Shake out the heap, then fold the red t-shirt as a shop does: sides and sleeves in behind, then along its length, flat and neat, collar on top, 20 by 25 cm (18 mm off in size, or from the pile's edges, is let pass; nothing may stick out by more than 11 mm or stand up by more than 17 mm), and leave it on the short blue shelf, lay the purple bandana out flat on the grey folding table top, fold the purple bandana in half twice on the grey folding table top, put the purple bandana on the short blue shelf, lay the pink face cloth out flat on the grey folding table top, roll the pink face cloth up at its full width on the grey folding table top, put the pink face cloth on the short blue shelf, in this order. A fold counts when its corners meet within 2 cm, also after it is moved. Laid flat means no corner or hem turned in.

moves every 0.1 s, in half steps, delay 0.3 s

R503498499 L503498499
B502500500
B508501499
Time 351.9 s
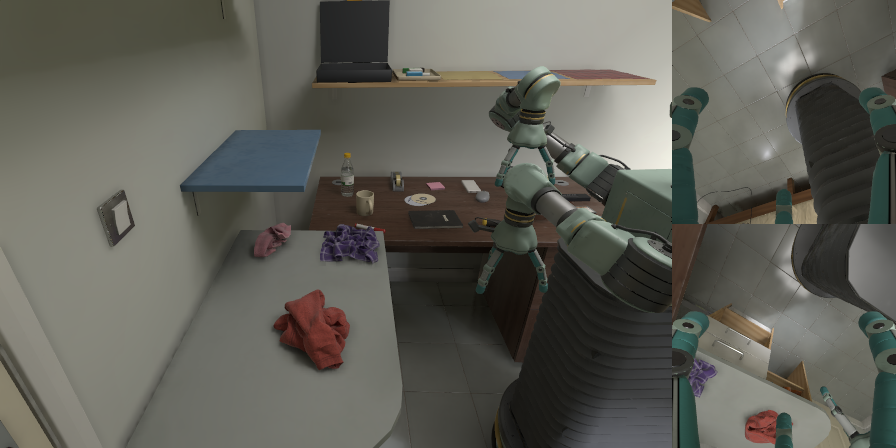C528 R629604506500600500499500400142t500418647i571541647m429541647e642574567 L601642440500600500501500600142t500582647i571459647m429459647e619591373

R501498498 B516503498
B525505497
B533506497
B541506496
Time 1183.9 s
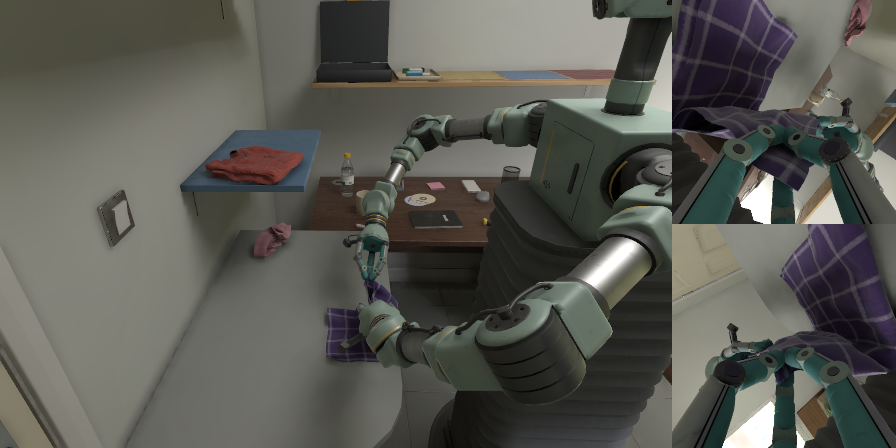C528 R521658465482549415589546507001t500493648i508504649m493505649e573586555 L521660432495549587413454521000t500505648i506498649m491493649e555587335

R470524504501516464500 L473522504494484465500
R470526504501516464500 L474522502492484464500
R473526504501516464500 L474524502494484465500
R473526504501518464500 L477524501494484465500
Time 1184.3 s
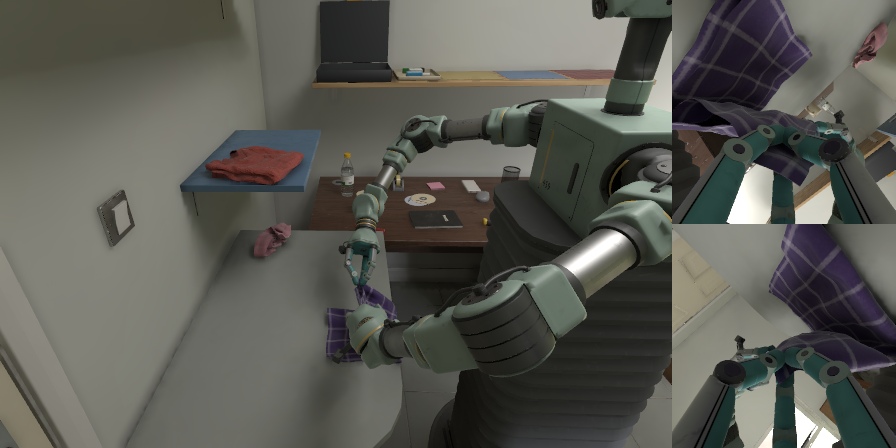C528 R516662466484553416596528500001t500493648i508504649m493505649e567586549 L516664433497552585405472515000t500505648i506498649m491493649e550586342

R476526503503518465500 L478526502494482465500e487520545
R476528503503520465500e481526455 L481526501493480467500e491524538
R478530502503520465500e486532458 L481526501493480467500e494528536
R478530502503520465500e488538459 L482526499492480468500e495528538
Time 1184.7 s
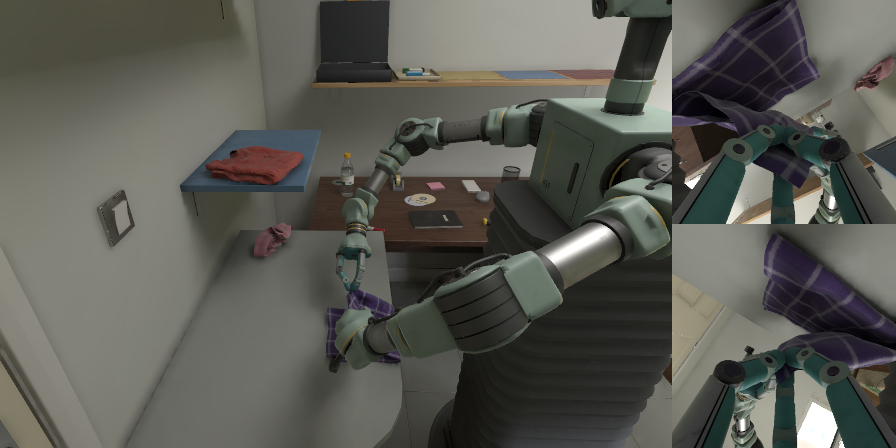C528 R510668467489556418599505490001t500493648i508504649m493505649e562586541 L511669433501556583400495505000t500505648i506498649m491493649e547586350

R480532503503520465500 L482528499491480466500e497532539
R480530503504520468500 L484528500492480468500e496534541
R486528501504518472500 L487524500493482471500e499532536
R490520501503514479500e496532466 L492520498495486479500i466519469
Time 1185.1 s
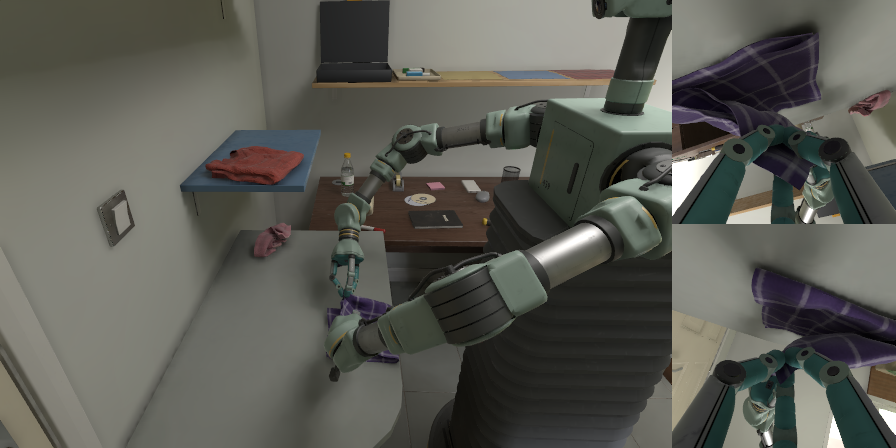C528 R507672467491559419597487480001t500493647i508504649m493506649e559590535 L508674434503558581401513495000t500505648i506498649m491493649e546589356

Re498526478 L496510498
R501502503501504494500 L501502498498496495500
hold
hold
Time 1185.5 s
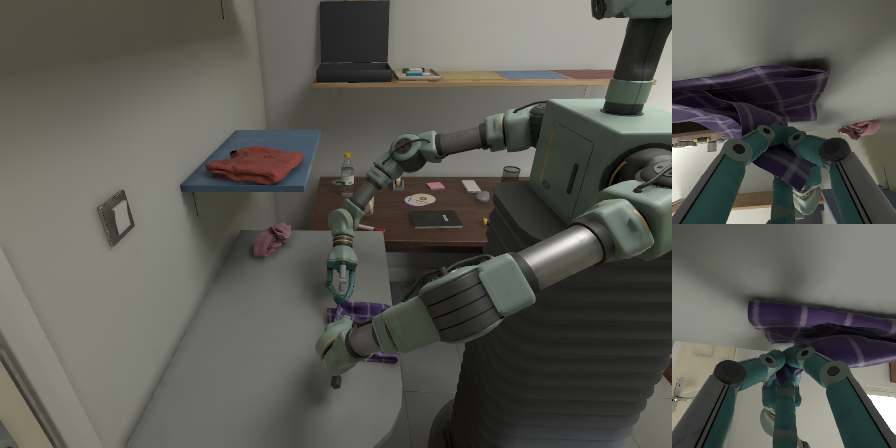C528 R503678467494561421590470469001t500493647i509504649m493506649e557594528 L505679434506561579406530484000t500505648i506498649m491493649e545594361

hold
R500498500500502500500 L502500496500500500500
R500500500 L500502496499500497500
R496502500499504497500 L501506494500498496500e505522512
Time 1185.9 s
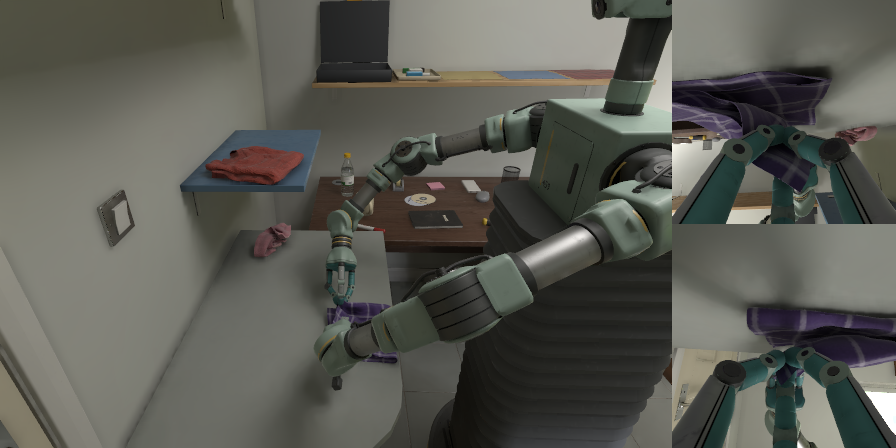C528 R503679467494562421588466467001t500493647i509504649m494506649e558596527 L504680434506562579408534481000t500505648i506498649m491493649e545594362

R496504500500504496500 L499506493498498495500e505526512
R493506501501506494500 L499510493498498495500
R494506499501506494500i464480469 L498510492499498493500
R493504501500506496500 L498508492498498495500
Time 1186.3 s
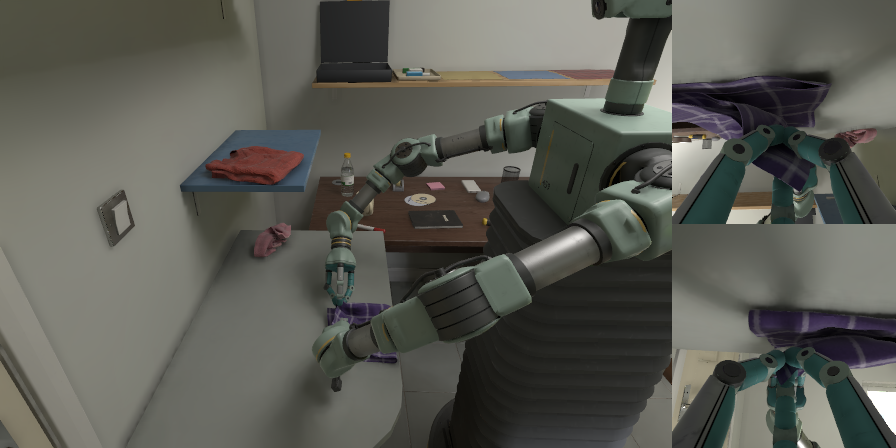C528 R502680467494561421587465466001t500493647i509504649m494506649e558596527 L504681434507562578408535480000t500505648i506498649m491493649e545595363

R495502502500504496500e502524480 L499504493500498496500
Re503522486
hold
hold
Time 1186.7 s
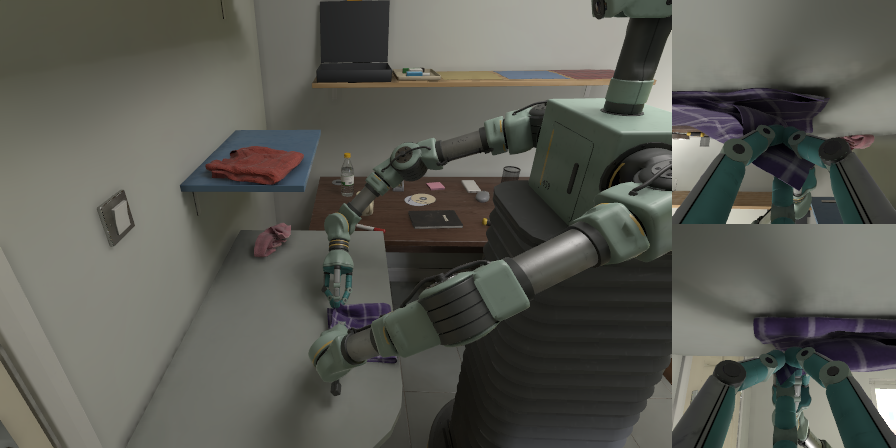C528 R500681467494562422585462463001t500493647i509504649m494506649e557598523 L503683433508562578410539479000t500505648i506498649m491493649e546599365

L504496497
hold
hold
R504496500500500500500 L504496500
hold
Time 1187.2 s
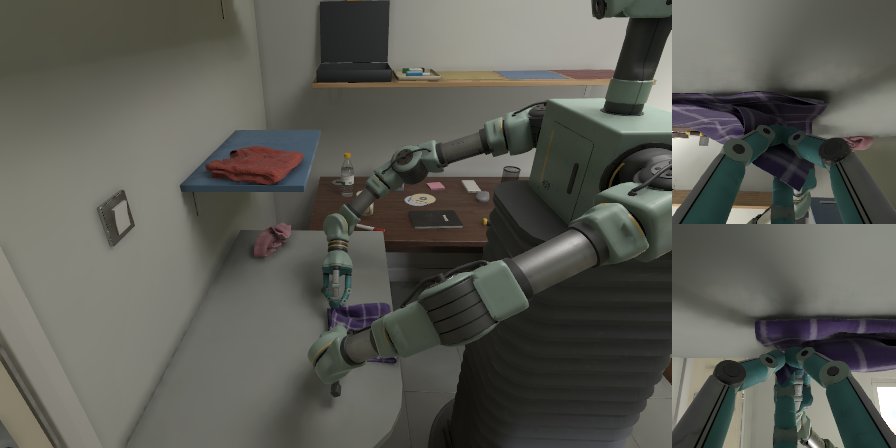C528 R500682467494562422584460462001t500493647i509504649m494506649e558601523 L503684433509562578411540478000t500505648i506498649m491493649e546600365

hold
R504494500 L504494497
R504496500 L504496500
hold
R504496500
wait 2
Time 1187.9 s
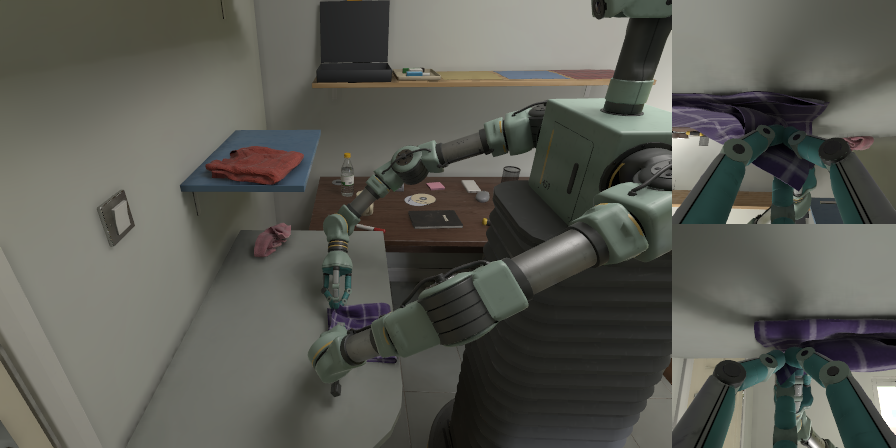C528 R500682467494562422584460462001t500493647i509504649m494506649e558601523 L503684433509562578411540478000t500505648i506498649m491493649e546600365

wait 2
Rt500521486i470484475m529481475 Lt500479485i472515475m530520475
Rt500505494i487494489m511492489 Lt500497495i490505490m513510489
Rt500490498i505504496m493502496 Lt500511498i509494497m495499496
Rt500486500i510507498m488505498 Lt500516500i513491499m490496498
Rt500486501i512509500m487506500 Lt500515500i515489500m489494499
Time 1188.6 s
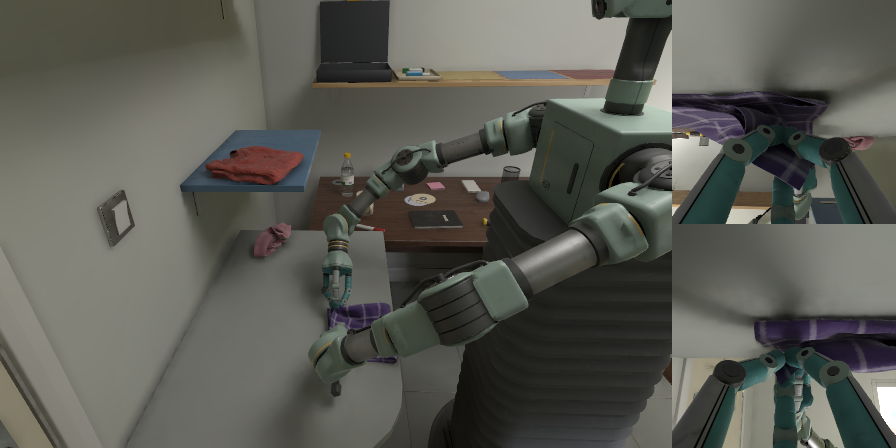C528 R500682467494562422584460463001t500493647i509504649m494506649e558601523 L503684433509562578411540479000t500505647i506498649m491493649e546600366

Rt500493501i508505501m491505501 Lt500507501i509494501m492496501
Rm497502500 Li503498500m497498500
Rt500501500i500500501 Li501499501
Rt500502499i498499499m502499499 Lt500497499i497502499m504502499
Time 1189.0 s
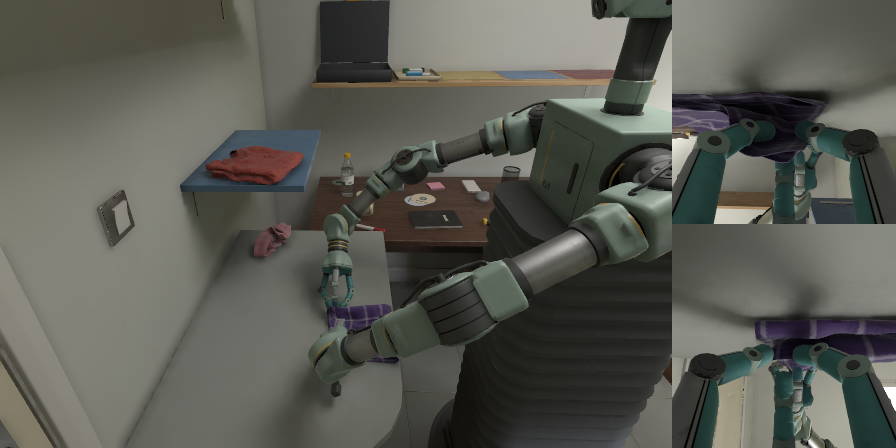C528 R500682467494562422584460462022t500480646i516509646m484509646e558601523 L503684433509562578411540479022t500520646i516491646m484491646e546600365

Rt500505498i494496497m506497498 Lt500493497i492505497m508505497
Rt500506498i492495496m507496497 Lt500493497i491505496m509505496
Ri494497498 Lt500496499i495503498m505503498
Rt500502500i498499500m502499500 Lt500500501i500500501m501500501
Ri501501501m499500501 Lt500502501i502499502m498499502
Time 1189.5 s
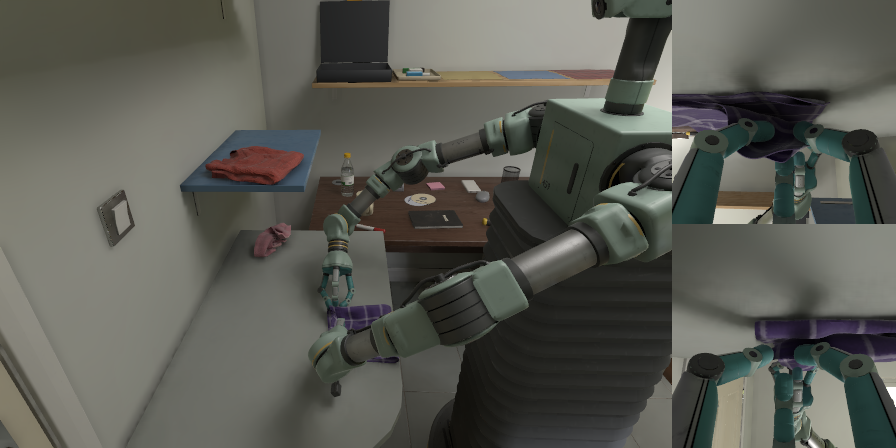C528 R500682467494562422584460462021t500481645i516509645m484509645e558601523 L503684433509562578411540479018t500517645i515492644m486492644e546600365

Rt500499501m498501502 Li502499502
Ri502501501 Lt500501501i502499501m498499501
R504494505t500499501i502501501m498501501 L502496492
R503494511499500502500t500499501 L502496483t500501501i502499501m498499501
R503494520i502501501 L500496470
R504494527 L500496463
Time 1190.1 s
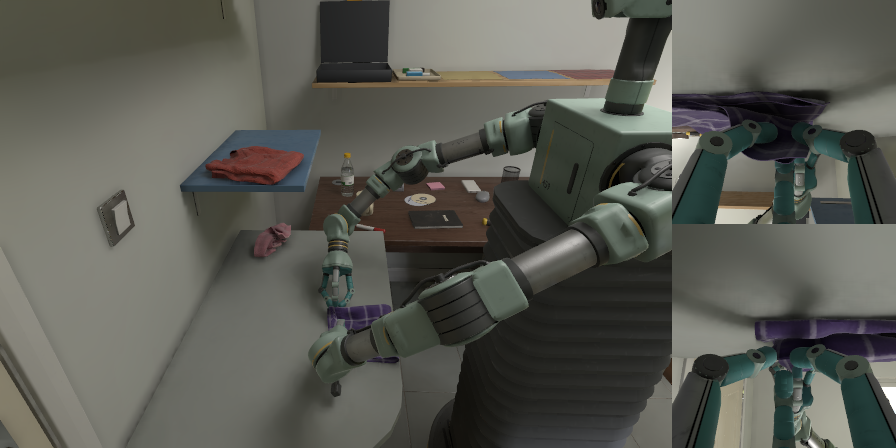C528 R500682467494562422584460462016t500483645i513508644m486508645e558601523 L503684433509562578411540479016t500517645i514492645m487493645e546600365

R506494531t500496500i504502501m497502501 L499496461
R508494532 L500494459
R508496532 L501494460
R508496532 L502494458
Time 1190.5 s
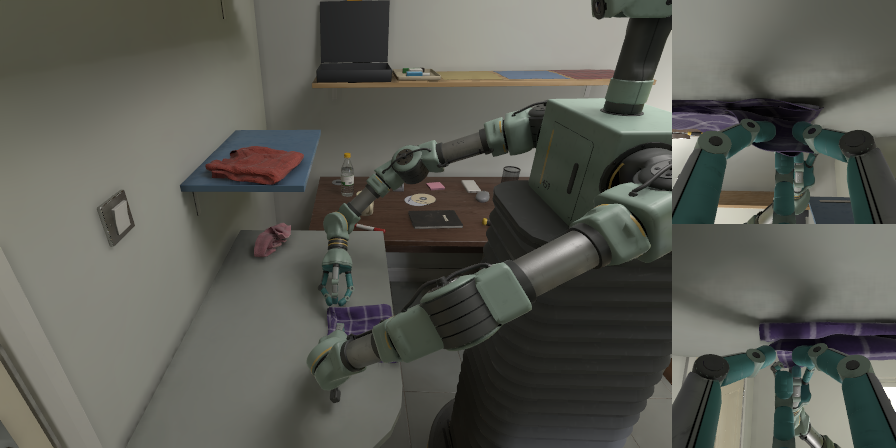C528 R499682470494561421584461463019t500482646i515509646m485509646e558601524 L502684428509562578411540479019t500518646i515491646m486492646e547600364

R508494532 L502494458
R508494532 L502494458t500504501i503498501m496497501
R509492530 L502494458
R509492530501500503500 L504494459t500503500m497498501
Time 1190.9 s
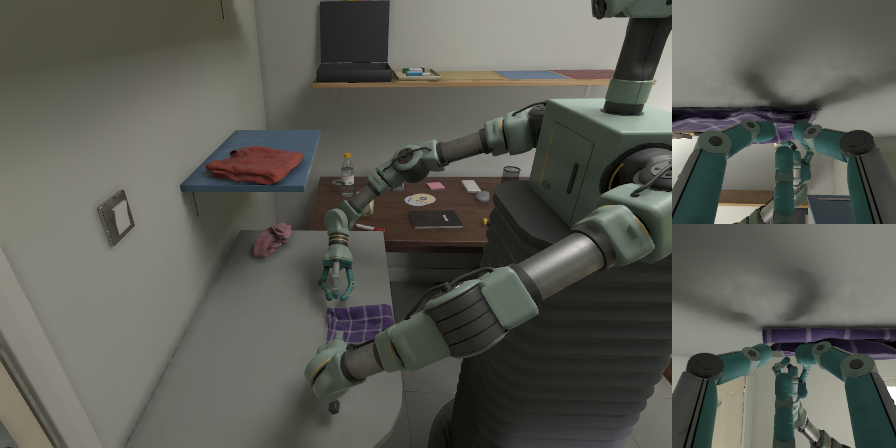C528 R500682476494561421584461463026t500479646i518510646m482510646e559601526 L502684422509562578411540479019t500518646i516491646m486492646e548600360

R510488533500500504500 L505490462499500502500i501499500
R511484534501500507500 L506486460500500504500
R513482530 L507482467
R512482525500500504500 L505484473500500504500
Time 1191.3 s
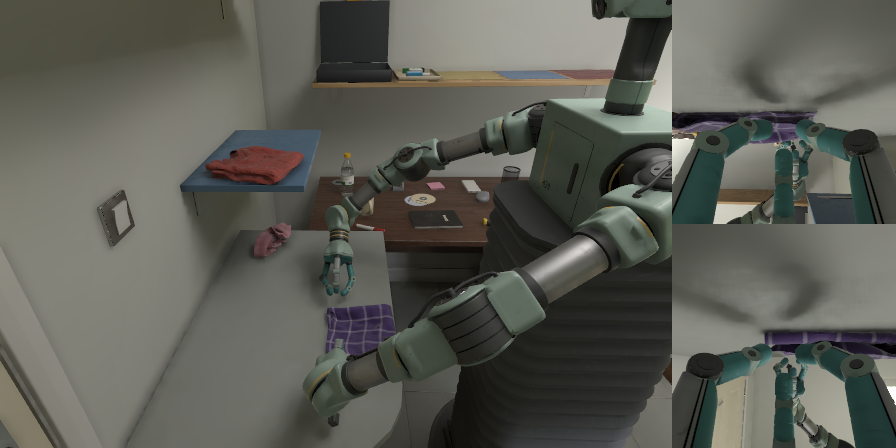C528 R501681481493561421584461463026t500479646i518510646m482510646e560601529 L501683415509562578411540479026t500521647i518490647m482489647e549600357

R510486515 L506488485501500503500
L505492491
hold
R503496499
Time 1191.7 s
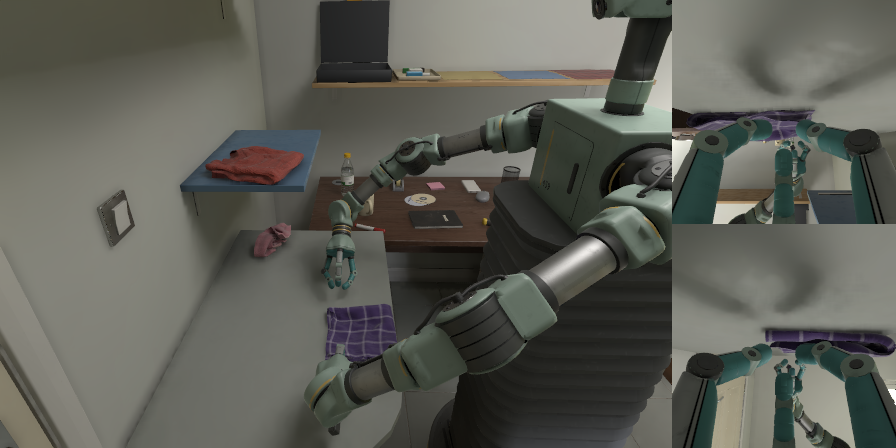C528 R502679486491561421585464463026t500479646i518510646m482510646e562598534 L502681409507562578410538478027t500522646i518489647m482489647e550598352

hold
hold
hold
hold
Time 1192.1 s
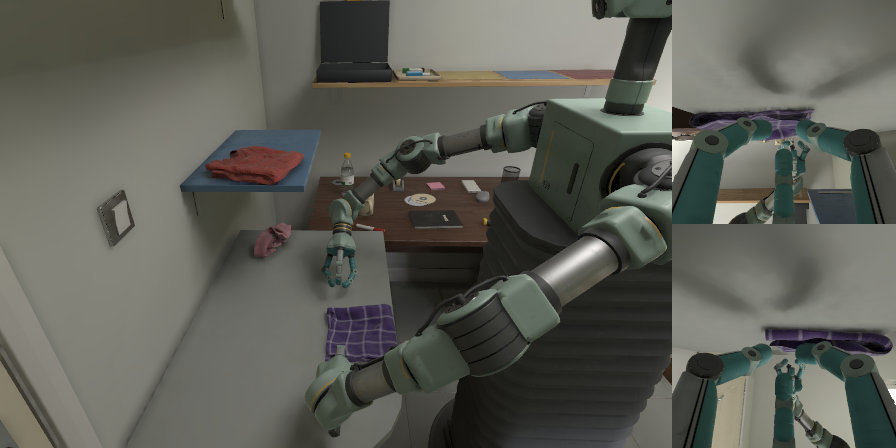C528 R502679487491561421585464463026t500479646i518510646m482510646e563598536 L502681408507562578410537479027t500522646i518489647m482489647e550597351

R505496498 L504496500
L506496501
hold
R505494498
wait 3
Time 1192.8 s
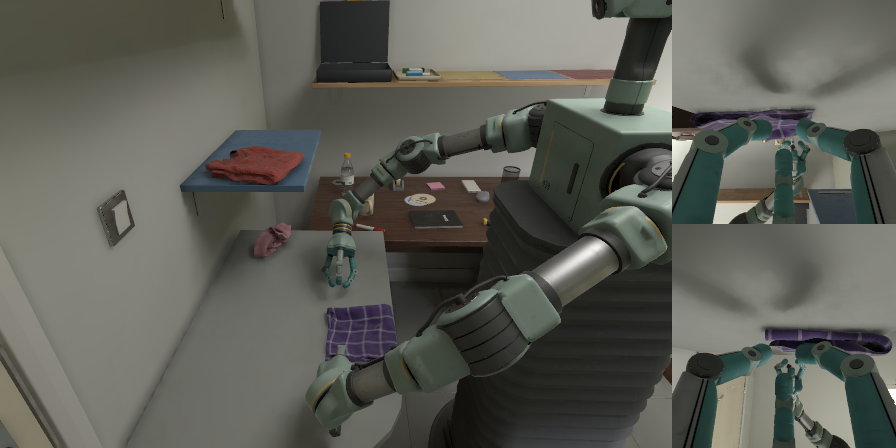C528 R502679487491561421585464463026t500479646i518510646m482510646e563598536 L502681408507562578410537479027t500522646i518489647m482489647e550597350

B498500500
B489500500
R504496500 B474500500
B458500500
R516488500501502503500 B447500501
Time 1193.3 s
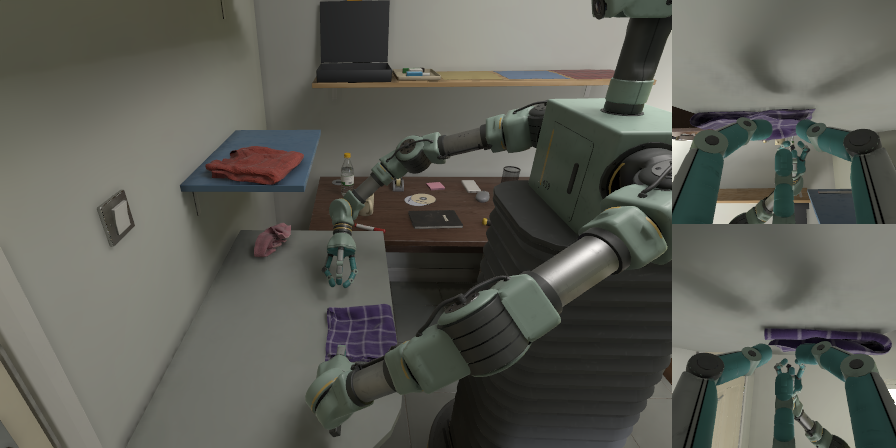C528 R503678487491561421585464463026t500479646i518510646m482510646e563597536 L502681408507562578410537479027t500522646i518489647m482489647e550597350

B441500501
R510492499 B441500501
B448500500
B460500500
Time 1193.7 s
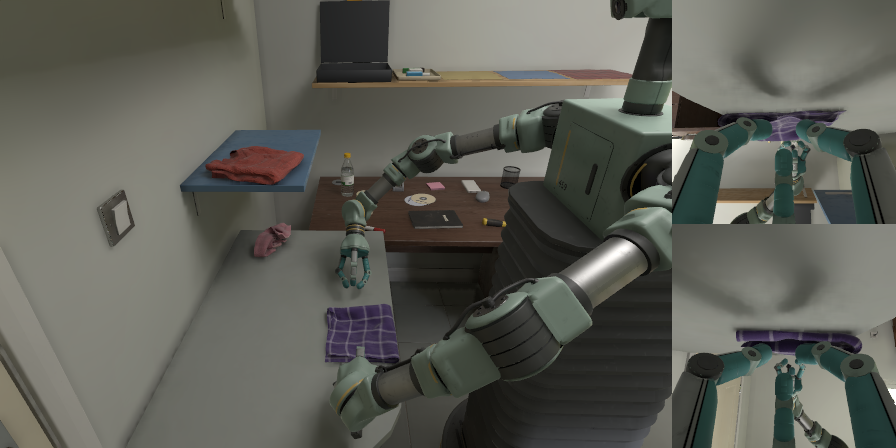C528 R513679486492561421585463463026t500478646i518510646m482510646e578596537 L513682408507562578410538479027t500522646i518489647m482489647e565596348

B476500500
hold
R494502499
hold
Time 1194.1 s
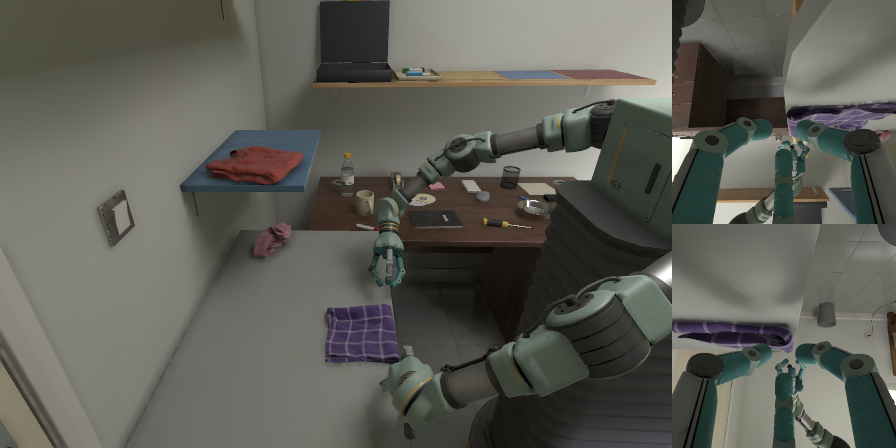C528 R540677484490561421586465462026t500478646i518510646m482510646e599597534 L539680406506562579410537478027t500522646i518489647m482489647e586597348

hold
hold
hold
R509494500
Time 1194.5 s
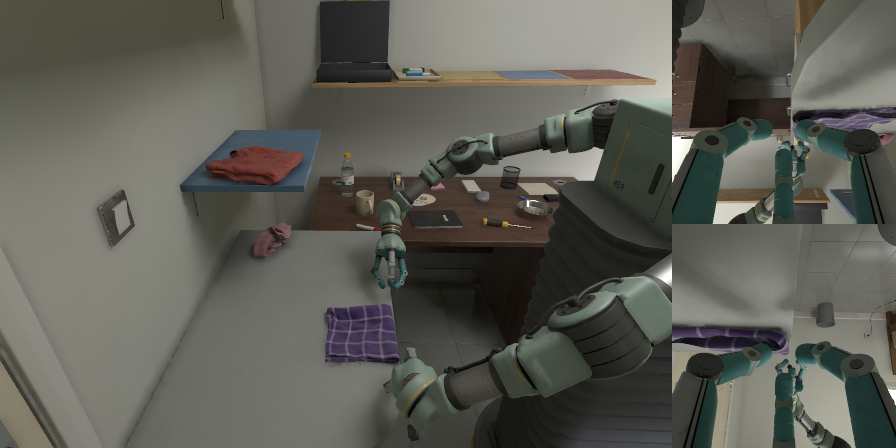C528 R540679484491561421585464462026t500478646i518510646m482510646e600598533 L540681406507562578410537478027t500522646i518489647m482489647e588598349

hold
hold
hold
hold
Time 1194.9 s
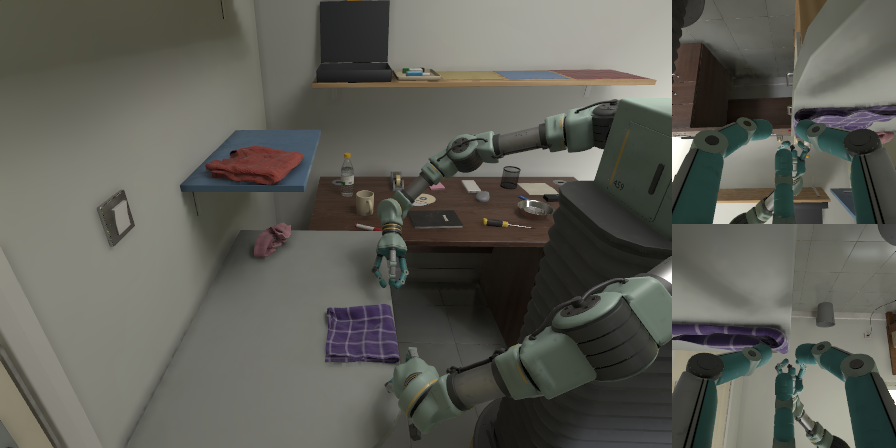C528 R541678484491561421585465462026t500478646i518510646m482510646e601597534 L541680405506562579410537478027t500522646i518489647m482489647e588597347

hold
R507492499501498507500t500497500i503502500m497502500 L504490500501504507500t500502500i502499500m497499500
R506488501503494515500t500489500i510506500m489506500 L501486503500508513500t500509500i508496500m492496500
R507484504505492528500t500481500i517510500m483510500 L498478504498514524500t500508500
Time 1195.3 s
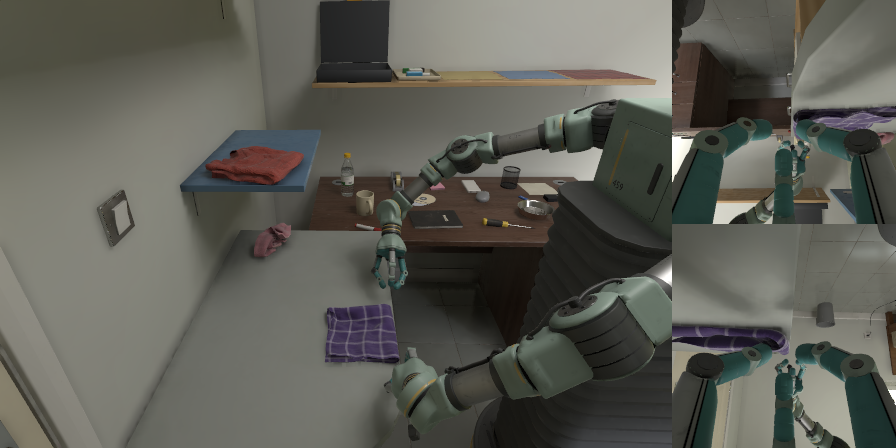C528 R540679484491561421585464462026t500478646i518510646m482510646e601597534 L540681406507562578410537478027t500522646i518489647m482489647e588597348

R509480505506488535500t500481500i518510500m482510500 L495474504498518533500
R512478507507486541500t500487500i512507500 L494470503498520538500
R511476504507486542500 L495470504497522539500m499499500
R511476506508486543500 L494470506497522539500
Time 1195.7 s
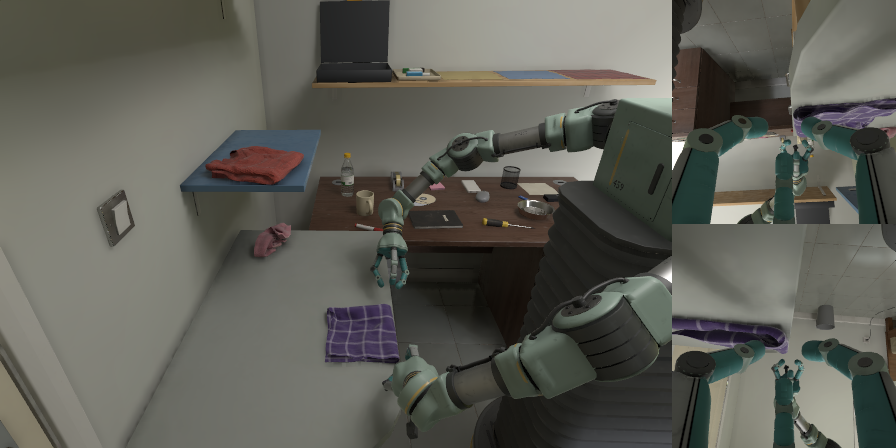C528 R541678484489561422588469463040t500471646i524514646m476514646e602596537 L540680406506562578408533481036t500527647i522487647m478487647e588596347

R511478506507486545500 L493470505499522540500
R512480507508486543500 L493474508499522540500
R513482505508486543500 L493474508500522538500
R513484505507486542500 L493476508497522539500
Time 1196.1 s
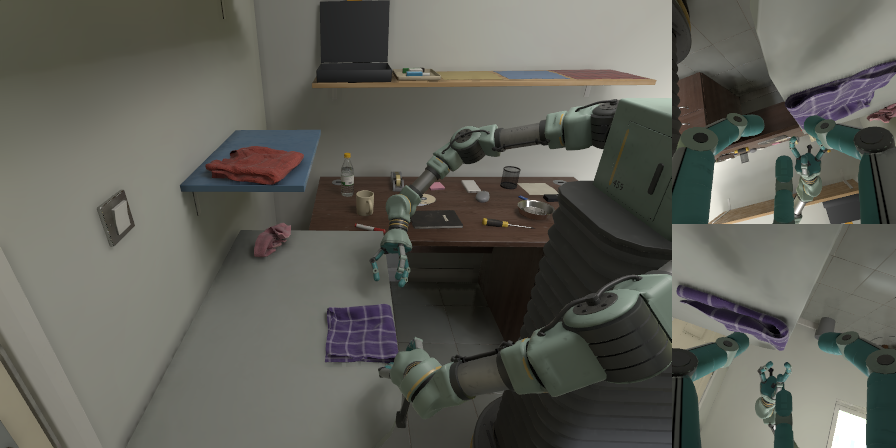C528 R542674485480561423595495470073t500455646i538522646m461522646e607593545 L538675407501564577401510493044t500530646i526485647m474485647e589591342

R513484505507486542500 L492476510497522539500
R513486505507486542500 L493478508497522539500
R513488505508486543500 L492480510498522538500
R514490503507486545500 L492482510498522538500
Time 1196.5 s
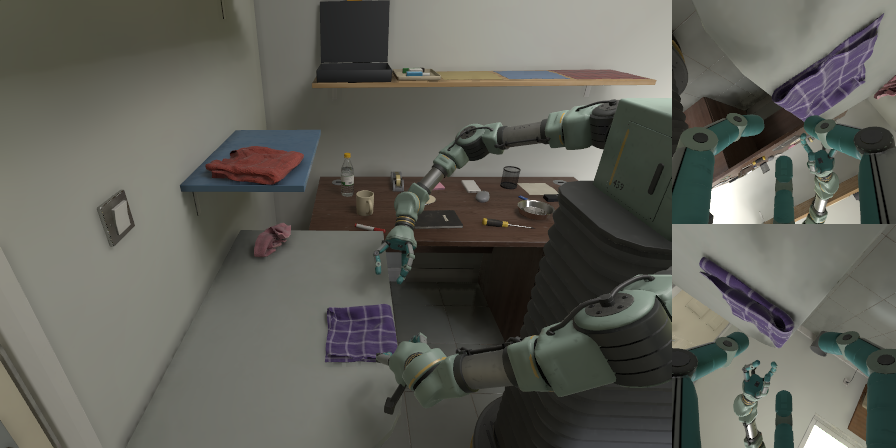C528 R543672486472559424596517478073t500455646i538522646m461522646e613593551 L537672408497564577401490505044t500530646i526485647m474485647e590589339

R514492503507486545500 L492486510499522540500
R514494503508486543500 L492488510499524540500
R514496503509486542500 L492490510497522539500
R517496502512488541500 L491490513493522537500
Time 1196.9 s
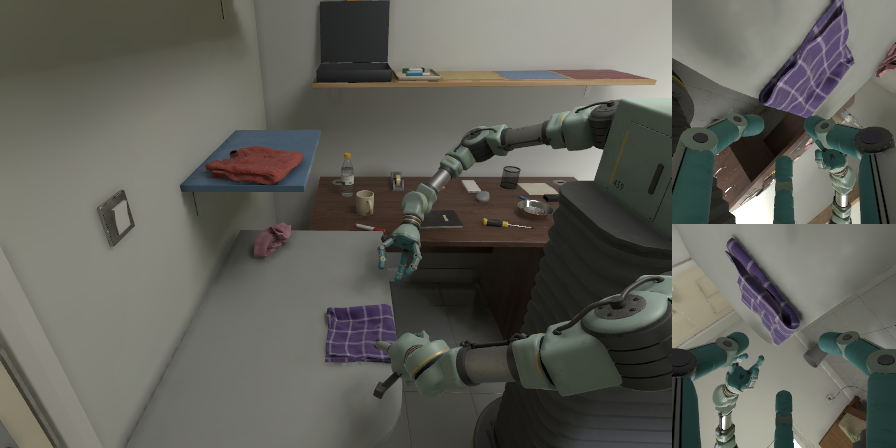C528 R545670487463554424589544488073t500455646i538522646m461522646e619597556 L535668409492564576408465519044t500530646i526485647m474485647e591589337

R517498502517490539500 L490490515492522536500
R520498502522492539500 L488490518489524537500
R520498502525494538500 L486490522489524537500
R521498503524494540500 L487490525489522537500e487496520
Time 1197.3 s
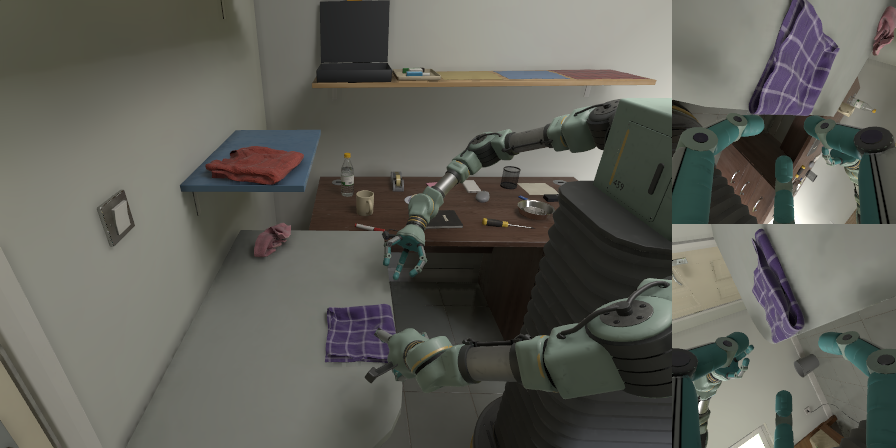C528 R546669487457548424578563497073t500455646i538522646m461522646e626602558 L533667411488563577420448530044t500530646i526485647m474485647e592590336

R521500503524494540500 L487492525489522537500e486496522
R522502501522494539500 L488492526489522537500
R522502501523494538500 L486492526489522537500
R523500499523494538500 L485492528489522537500
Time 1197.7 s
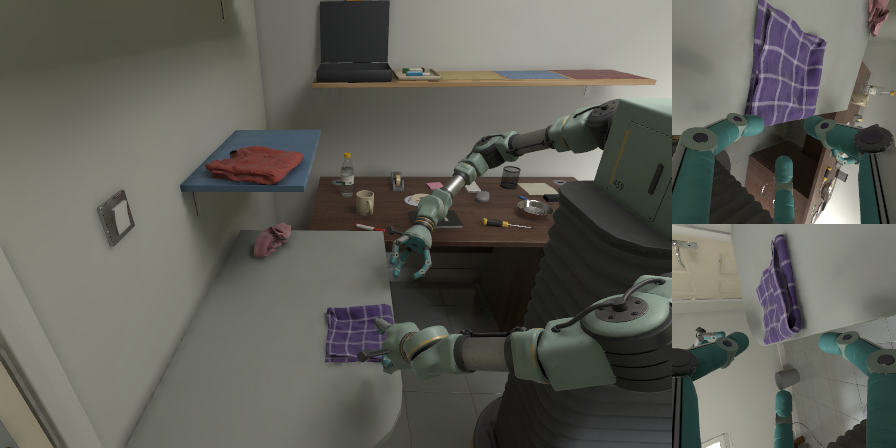C528 R549669488449547428559580511073t500455646i538522646m461522646e632605561 L530666415484565574440433545044t500530646i526485647m474485647e590590338

R525502500525492538500 L486492529489524537500
R525502500524492540500 L488494530489524537500
R522504501524492540500 L486494529489522537500
R522502501522494539500 L488496530489522537500
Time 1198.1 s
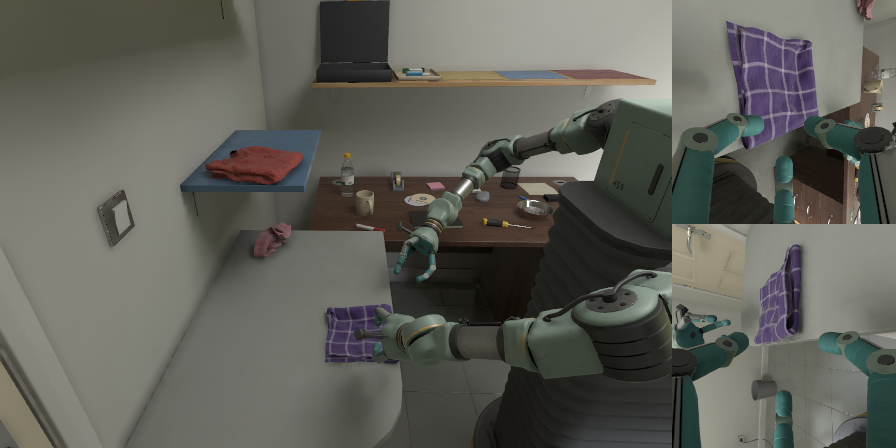C528 R552670489442545432541588523073t500455646i538522646m461522646e639609562 L528665419480565573459427554044t500530646i526485647m474485647e589589341

R521502500522494539500 L488496530489522537500
R521504500522494539500 L490496526488522539500
R520504497525494538500 L489496528488522539500
R524508497527496538500 L487498536487522536500
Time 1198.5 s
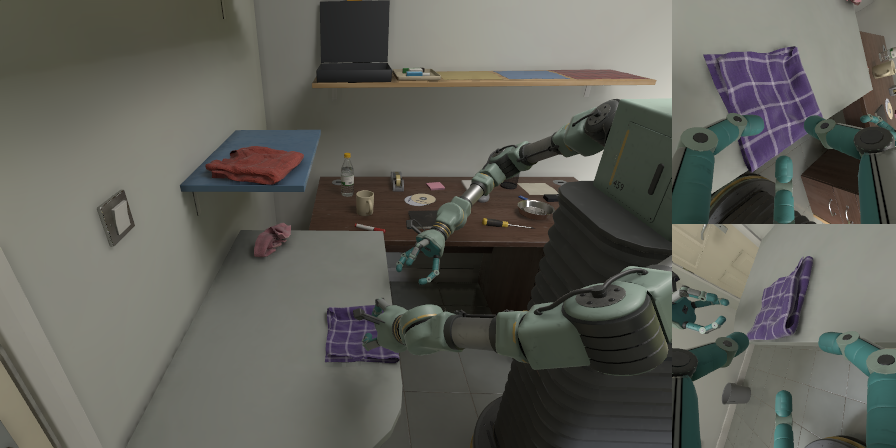C528 R556671489435539435517591539073t500455646i538522646m461522646e648616561 L524664424475565572487424564044t500530646i526485647m474485647e587590344

R528510495529498534500 L483502548485524535500
R531516494532500533500 L478510557484522534500
R531520489532500533500 L476518564481522535500
R531526485532500533500 L478528565481522535500
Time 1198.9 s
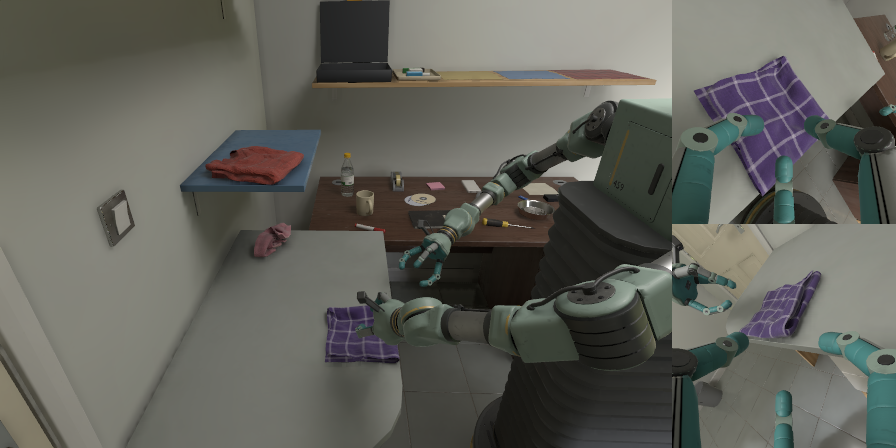C528 R559672489429533438495586551073t500455646i538522646m461522646e657624558 L522664430470564571512429569044t500530646i526485647m474485647e586591347

R531530481533500532500 L480536566481522535500
R530532478533500532500 L483544564482522533500
R527532476531500531500 L487548561483520532500
R520530479525502525500 L490542552486518526500
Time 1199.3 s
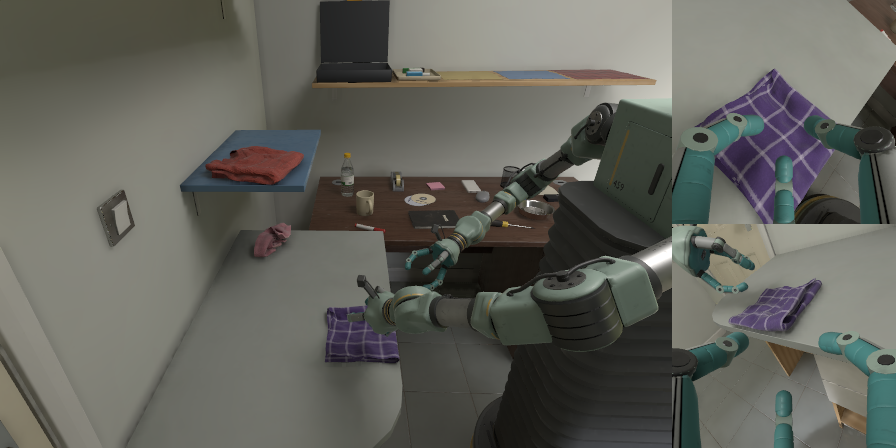C528 R564675488423530444479572566073t500455646i538522646m461522646e667631553 L518667440466565568535441573044t500530646i526485647m474485647e583594358

R516524484519502519500 L495534538490512522500
R509514491512502511500 L497518521495508513500
R506506494 L502508508
L502498501499500502500
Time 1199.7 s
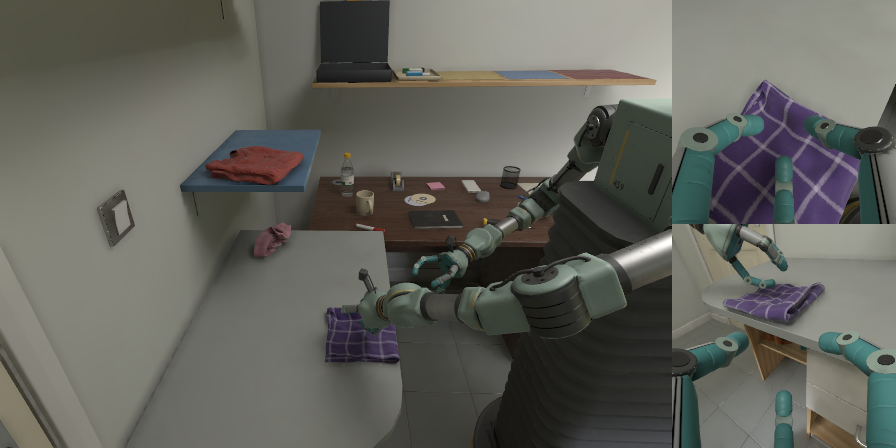C528 R568681484418525449468555578073t500455646i538522646m461522646e678642540 L515676450463565566554457572044t500530646i526485647m474485647e584602372

hold
hold
hold
L505496498
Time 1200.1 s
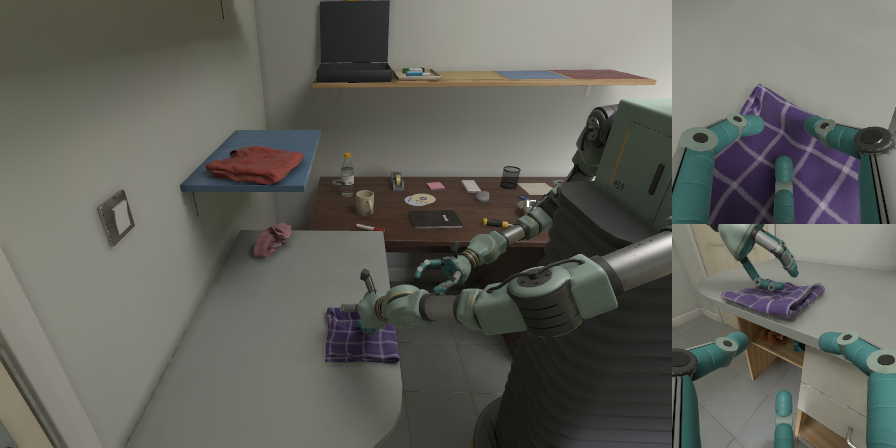C528 R569683483416524451466549581073t500455646i538522646m461522646e682646534 L514679453461564566559461571044t500530646i526485647m474485647e585606376

hold
R499496497
hold
hold
R500498500
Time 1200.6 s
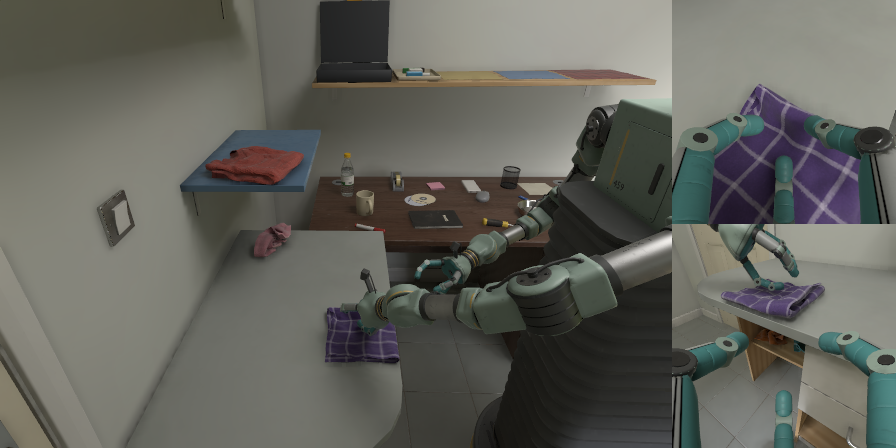C528 R569683483416524451467549581073t500455646i538522646m461522646e682646534 L514678453461564566558462572044t500530646i526485647m474485647e585605376

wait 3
L503500499
L503502499
L503508499
L503510499
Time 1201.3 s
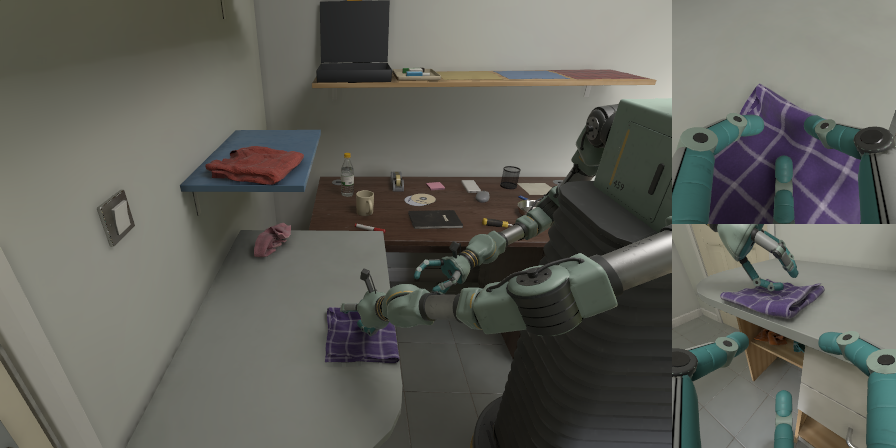C528 R568683483416524451467549581073t500455646i538522646m461522646e681646534 L514678453461564566558462572044t500530646i526485647m474485647e585605376

L502512501
L504512502
L504510500
L503508499
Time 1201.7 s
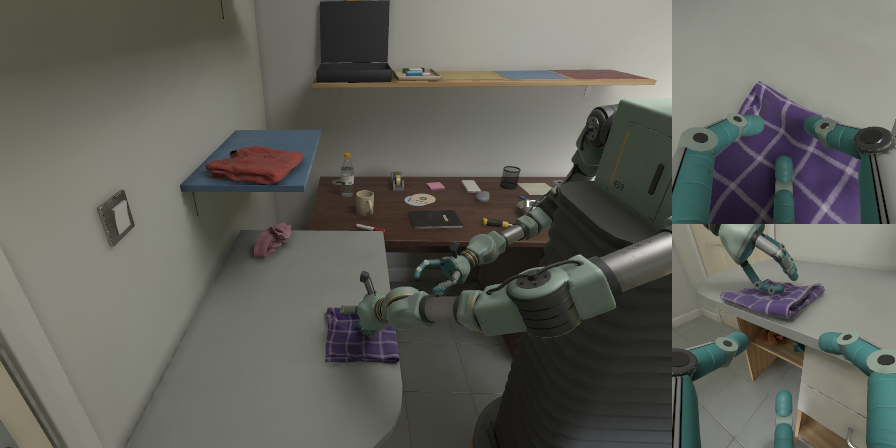C528 R568683483416524451467549581073t500455646i538522646m461522646e681646534 L514680454461564566558462572044t500530646i526485647m474485647e586607377

L503502499
hold
hold
hold
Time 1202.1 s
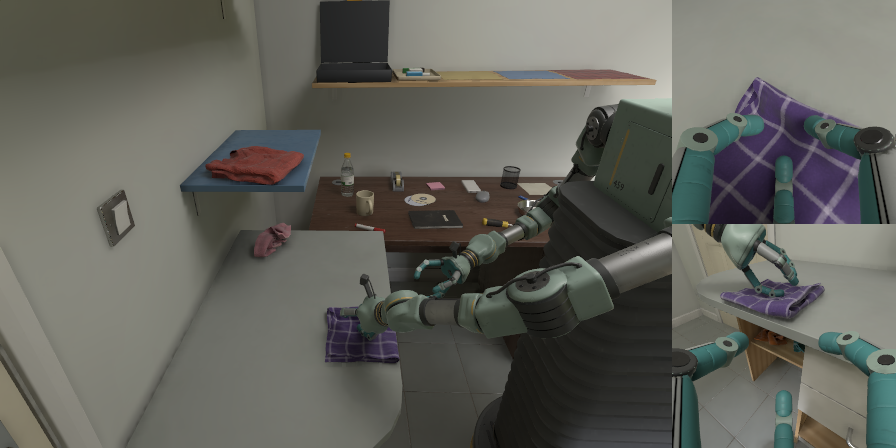C528 R568683483416524451467549581073t500455646i538522646m461522646e681646534 L514683454461564566558462572044t500530646i526485647m474485647e587610379

hold
hold
L504494497
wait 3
L504496497
L504498497
L504500497
L505502498
L505502498
